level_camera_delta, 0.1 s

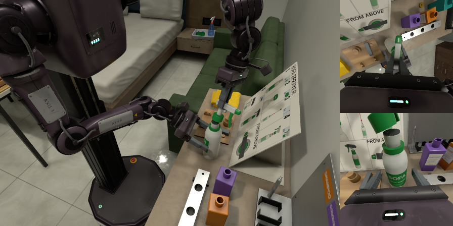R 123 590 497, 83 42 -35, -39 0 -92, 86. L 159 430 510, -21 95 -23, -68 -31 -66, 13. Base. Camera 1522, -3 67 74, 100 4 0

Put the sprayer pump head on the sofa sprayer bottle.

R515508493500500500500 L498504497498500501487 B500500500
